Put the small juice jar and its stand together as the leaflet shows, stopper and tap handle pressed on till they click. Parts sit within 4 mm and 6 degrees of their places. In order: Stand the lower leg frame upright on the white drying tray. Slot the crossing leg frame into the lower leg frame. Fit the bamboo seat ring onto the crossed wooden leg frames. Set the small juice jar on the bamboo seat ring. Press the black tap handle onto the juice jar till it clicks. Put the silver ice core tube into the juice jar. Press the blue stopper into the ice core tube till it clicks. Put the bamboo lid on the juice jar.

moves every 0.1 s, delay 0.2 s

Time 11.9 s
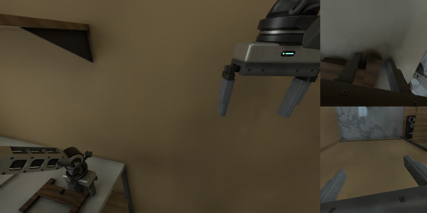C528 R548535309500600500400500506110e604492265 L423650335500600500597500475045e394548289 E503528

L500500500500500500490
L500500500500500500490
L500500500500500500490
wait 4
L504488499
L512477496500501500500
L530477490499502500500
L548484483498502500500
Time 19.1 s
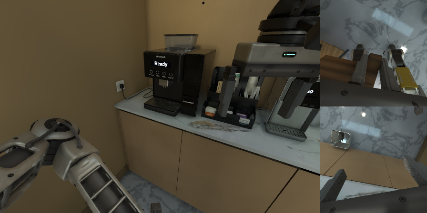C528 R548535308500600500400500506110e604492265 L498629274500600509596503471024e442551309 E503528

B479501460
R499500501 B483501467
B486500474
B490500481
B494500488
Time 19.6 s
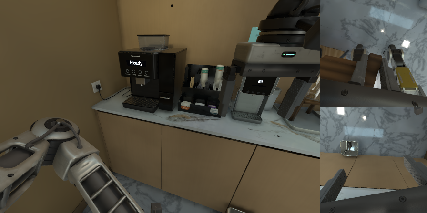C528 R548535308500600500400500506110e604492265 L498629274500600509596502471024e442551309 E503528

R499500501 L499500500
hold
hold
hold
hold
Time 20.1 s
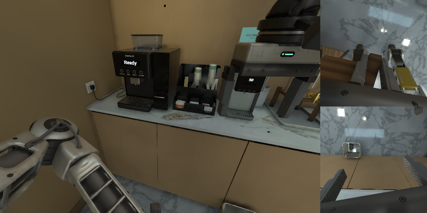C528 R548535309500600500400500506110e604492265 L498629274500600509596502472023e442551309 E503528

L500500500500500500500 B499500500
B495500500
B489500500
L500499499 B482500500
B477500501
B471500501
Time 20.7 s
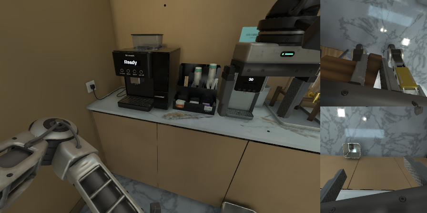C528 R548535309500600500400500506110e604492263 L498629274501600508596502471023e441551308 E503528

B466500501
B460500501
B456500501
B451500501
B447500501
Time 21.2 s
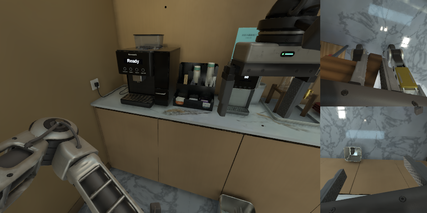C528 R548535309500600500400500506110e604492262 L498629274501600509596502471023e441551306 E503528

B443500502
B439500502
B435500502
B433500501
B430500501
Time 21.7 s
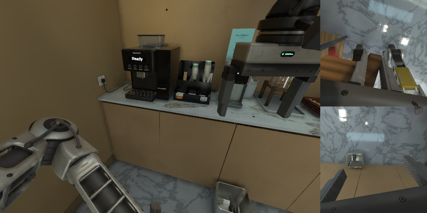C528 R548535309500600500400500506110e604492261 L498629274501600509596502471023e441551305 E503528

B428500502
B427500502
B426500502
B425499502
B425499502
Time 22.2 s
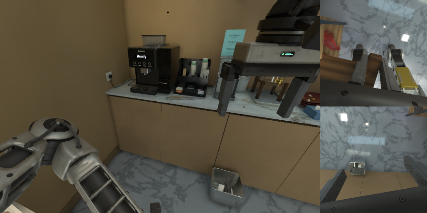C528 R548535309500600500400500506110e604492261 L498629275501600509596502471023e441551305 E503528

B425500502
B426500502
B427500502
B429500502
B431500502
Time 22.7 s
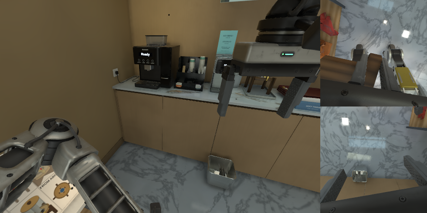C528 R548535309500600500400500506110e604492261 L498629274501600509596502471023e441551305 E503528

B433500502
B436500501
B440500501
B444500501
B448500502
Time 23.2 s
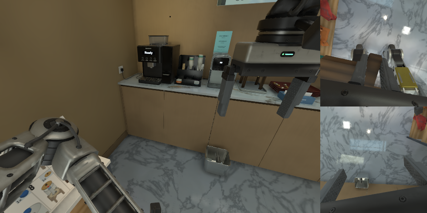C528 R548535309500600500400500506110e604492262 L498629275501600509596502471023e441551306 E503528

B452500501
B457500501
B462500501
B468500501
B473500501
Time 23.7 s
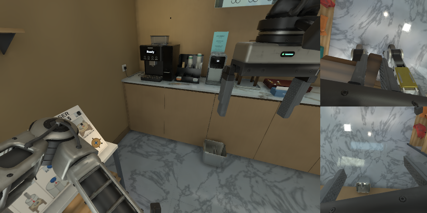C528 R548535309500600500400500506110e604492263 L498629275501600509596502471023e441551307 E503528

B479500501
B484500500
B490500500
hold
hold
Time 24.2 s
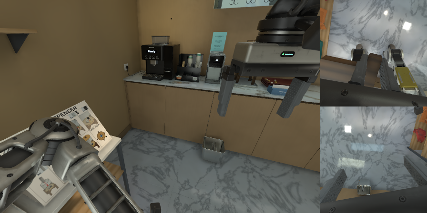C528 R548535309500600500400500506110e604492265 L498629275501600509596502471023e441551309 E503528

hold
L500500500500500500500 B500500502
B502500507
B506500516
B511500525
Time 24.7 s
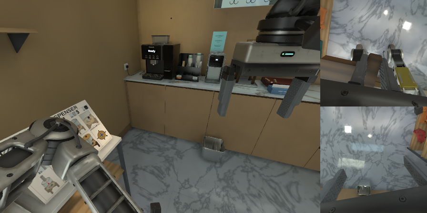C528 R548535309500600500400500506110e604492266 L498629275501600509596501471023e441551309 E503528

B514500533
R499500501 B517501541
B520501548
B524501555
B527501561
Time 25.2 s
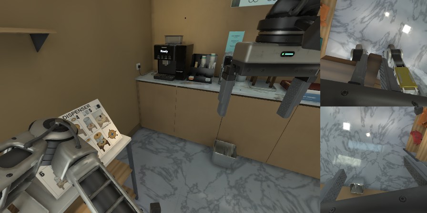C528 R548535309500600500400500506110e603492268 L498629275501600509596501471023e439551309 E503528

B529502567
L499500500 B530502572
R499500500 B532503576
B534503579
B535503581
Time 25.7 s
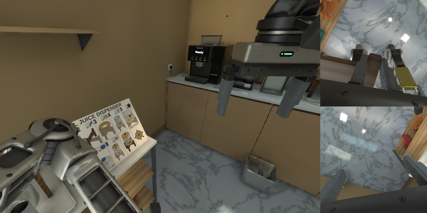C528 R548535309500600500400500506110e602492270 L498629275501600509596501471023e438551309 E503528

L499499500500500501500 B535502583
B535502584
B535503584
R499500500 B535503583
B535503581
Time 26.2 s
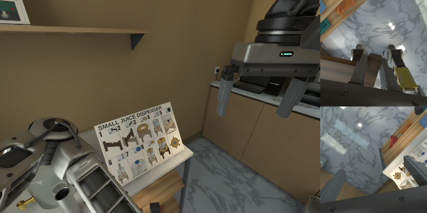C528 R548535309500600500400500506110e602492270 L498629275501600509596502472023e438551309 E503528

B534502578
B532502575
B529502570
B527502565
B525502559
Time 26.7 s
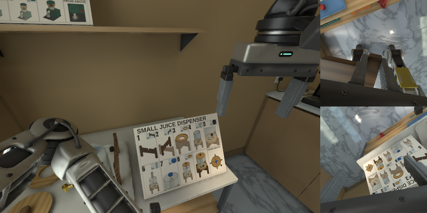C528 R548535309500600500400500506110e602492269 L498629274501600509596502471023e439551309 E503528

B522501553
R501500500 B519501545
B516500538
B513500530
R501500499 B509500522
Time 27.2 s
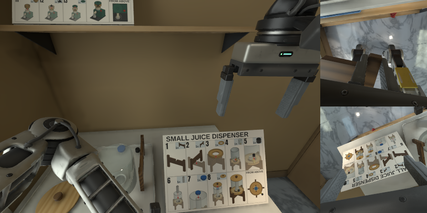C528 R548535309500600500400500506110e603492267 L498629274501600509596502471023e440551309 E503528

B506500513
L501499499
hold
hold
hold
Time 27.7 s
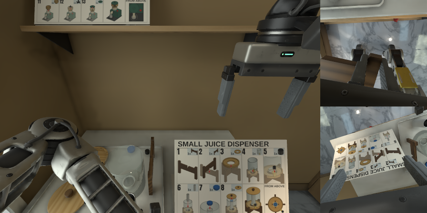C528 R548535309500600500400500506110e604492265 L498629274501600509596502471023e442551309 E503528

hold
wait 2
E499503
E495521
E487550
E481577
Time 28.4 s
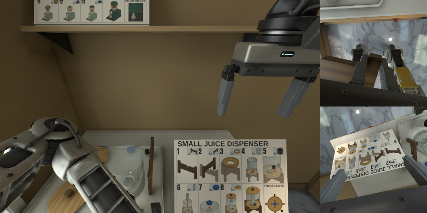C529 R548535309500600500400500506110e604492265 L498628275501600509596502471023e441551309 E503528

E478586
E482571
hold
hold
hold
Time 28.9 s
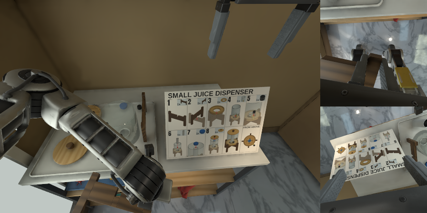C549 R541528316500600500400500497110e600485277 L494622277500600509598502480023e434544307 E498549

hold
hold
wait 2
R495505499500506500460
R489510498500513500500
R483516496500520500500
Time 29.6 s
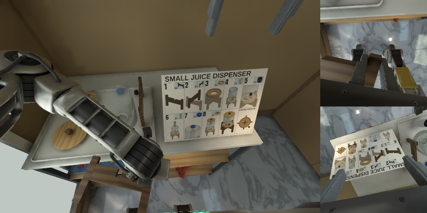C552 R540528317500600500400500497110e600485279 L493621278500600509598502481023e434543306 E497552

R479520495500525500500
R478522495500528500500e484491504
R477522496500529500500e482489504
R477521497500530500500e480490505
R477522497500530501500e479492506
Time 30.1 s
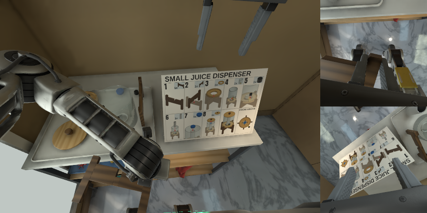C552 R530537315501600500408501538070e592481282 L493621278500600509598502481023e434543306 E497552

R477522498500530501500
R477521499500529500500
R477521500500529500500
R478521502500529500500
R478521503501529501500e472494505
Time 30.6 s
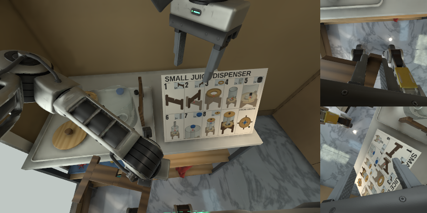C552 R517549314501600500441501581070e580477286 L493621278500600509598502481023e434543306 E497552

R478521505501530501500e470495505
R478520506500530500500e469498506
R479520507500529500500e469501506
R480520509500529500500e470502506
R480520510500529500500e470504506
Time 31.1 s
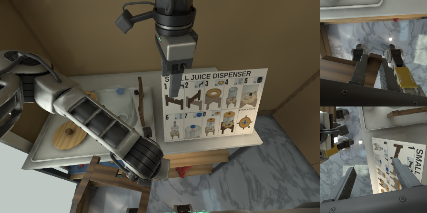C552 R506560316501600500491501600070e564476290 L493621278500600509598502481023e434543306 E497551

R480520511500529501500e470506506
R480520513501529501500
R480519515501529500500e475514509
R480519517500529500500e482522516
R481519518500529500500e486525518
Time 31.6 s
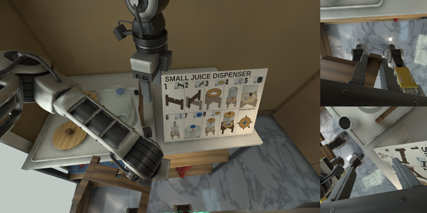C552 R495571323500600500544500590070e548480294 L493621278500600509598502481023e434543306 E497552

R482519519500529500500e487527517
R481519519500529500500e488531517
R481518519501530500500e490534517
R482518519501530500500e490535515
R482519519501529501500e488536513
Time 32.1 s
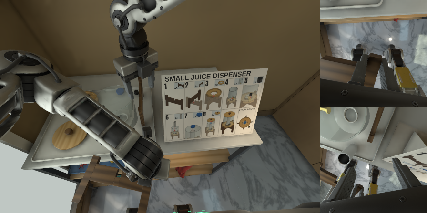C552 R485581332500600499584500555070e541496303 L493621278500600509598502481023e434543306 E497552

R481519519500528501500e486536509
R483518518500527500500e484535506
R488520513500520500500e486530504
R493520507501512500500e493524503
R497513503501505500500e498515502
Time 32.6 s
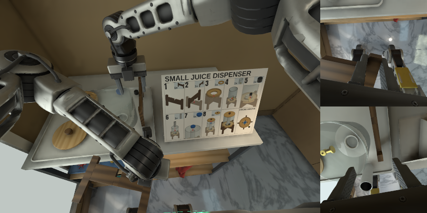C552 R475591342500600499600500506070e534515308 L493621278500600509598502481023e434543306 E497552

hold
hold
hold
R497511500500500500475
R495523499500501500500
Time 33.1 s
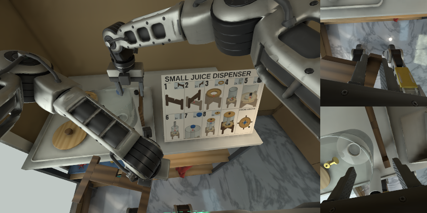C552 R474596344500600500600500499070e533518308 L493621278500600509598502481023e434543306 E497552

R495529499e495524500
R497528500e497524500
R499525500
R499519500
R500510500
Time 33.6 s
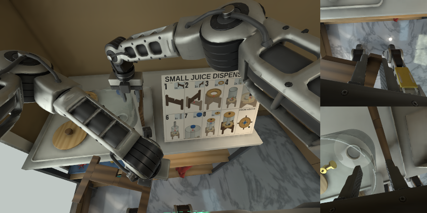C552 R472608343500600500600500498045e530529308 L493621278500600509598502481023e434543306 E497552

hold
hold
R500500500
R500500500500500500460
R500500500500500500460
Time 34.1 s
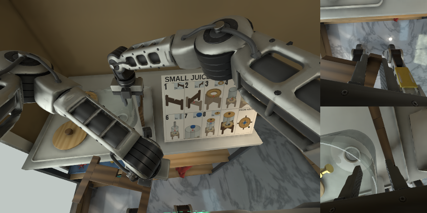C552 R472612343500600500600500498045e530531308 L493621278500600509598502481023e434544306 E497552

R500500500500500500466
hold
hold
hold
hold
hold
